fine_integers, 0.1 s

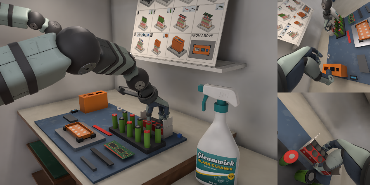R 681 -81 42, 0 0 -100, 99 11 0, 46, tips 13 8 105, 20 65 106, 5 67 105, -8 34 56. L 544 263 186, 0 0 -100, -70 71 0, 31, tips 12 -9 91, 13 -70 92, 5 -37 62, -8 -34 55. Base. Camera 192 -672 378, 55 79 -28, 81 -58 -2
68089,-8093,4191,-20898,-23425,-20,4572,1262,795,10460,1977,6537,10563,509,6717,10541,-823,3385,5579,54434,26309,18625,-11895,29031,-26,3132,1239,-931,9097,1261,-6981,9166,517,-3665,6216,-836,-3403,5532,0,0,0

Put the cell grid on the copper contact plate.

68063,-8091,4194,-20890,-23425,-18,2732,1362,2995,10060,1877,5737,10363,509,5717,10241,-823,3385,5279,54431,26311,18629,-11894,29028,-24,3147,1233,-923,9094,1230,-6993,9164,518,-3666,6227,-834,-3403,5542,-7,16,-2
